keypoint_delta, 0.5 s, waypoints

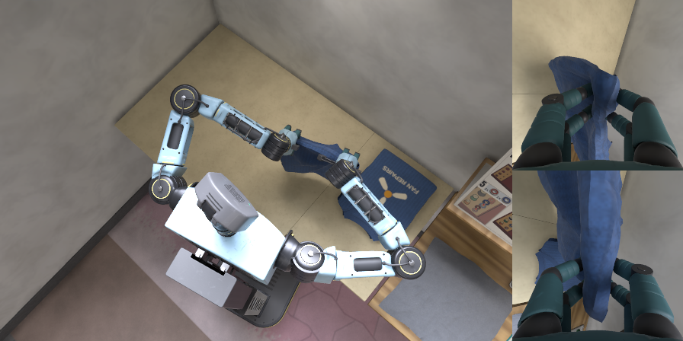R 191 1342 492, 23 85 48, 38 -53 76, 3, tips 18 -11 128, 19 9 129, -19 8 129, -19 -9 129. L 1 1342 584, 23 85 48, 37 -53 76, 3, tips 19 11 129, 19 -8 128, -19 -9 129, -19 9 129. Base. Camera 1700, -9 94 33, 100 9 0

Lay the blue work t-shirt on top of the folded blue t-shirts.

R500499500501498503498503496t501525485i500463470m500464471r500537470 L499500500499502496502497503t499474484i500537470m500537469r500462469 B427396400
